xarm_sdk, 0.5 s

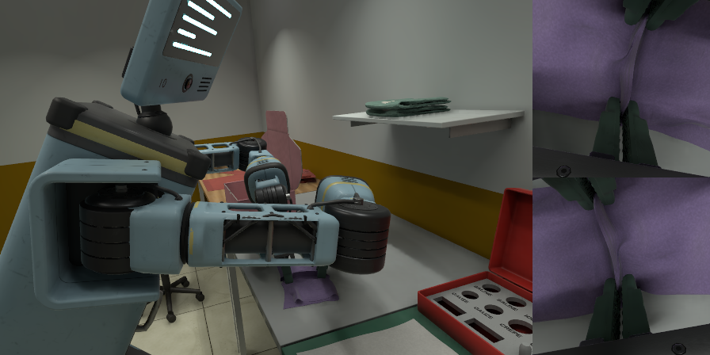R 471 -10 15, -20 6 -98, 21 98 1, 5. L 387 6 15, 11 -2 -99, -20 -98 0, 5. Base. Camera 149 -725 466, 26 94 -24, 95 -29 -10
right.set_servo_cartesian([471.4, -9.9, 15.2, 179.1, -11.9, 168.1])
right.set_gripper_position(37)
left.set_servo_cartesian([386.8, 6.3, 14.7, 180.0, -6.4, -11.8])
left.set_gripper_position(40)
base.move(0.0, 0.0, 0.0)

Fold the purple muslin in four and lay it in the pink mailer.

right.set_servo_cartesian([471.9, -11.5, 24.6, 179.3, -11.4, 167.2])
right.set_gripper_position(0)
left.set_servo_cartesian([387.0, 7.9, 24.0, 180.0, -6.8, -12.3])
left.set_gripper_position(51)
base.move(0.0, 0.1, 0.0)
